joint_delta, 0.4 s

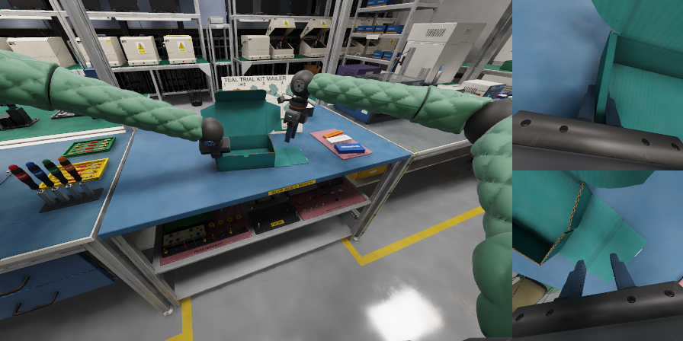R joints 98 50 -93 101 99 -87 2, 797 -250 96, 0 11 -99, 75 -66 -7, 40. L joints 116 29 -125 113 62 -58 95, 807 59 29, 59 -1 -81, -1 -100 0, 9. Torso joints 464. Base. Head -8 38. Camera 146 -14 455, 78 -11 -62, -14 -99 0

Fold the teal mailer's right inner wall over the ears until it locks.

R486531479501476519752500 L492499495503465498523499 T503 B500500500
